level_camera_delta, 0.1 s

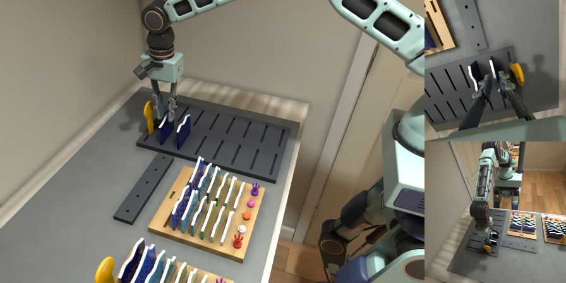R -113 574 792, 0 100 0, -95 0 33, 22. Base. Camera 688, 2 65 76, 100 -4 0

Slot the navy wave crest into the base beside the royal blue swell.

R500500500500500500478
